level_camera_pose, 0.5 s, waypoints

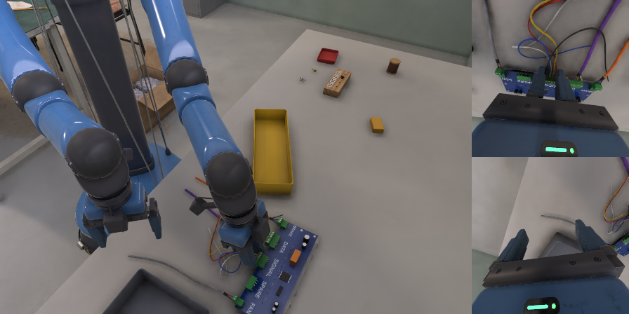R -209 572 349, 0 100 0, 98 0 18, 94. L 29 635 338, 21 97 -12, 51 0 86, 24. Camera 1465, -1 72 70, 100 1 0
R448643337500600500598500518094 L507659335521597488551500586024

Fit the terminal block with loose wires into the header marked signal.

L507659335520597488551500586039
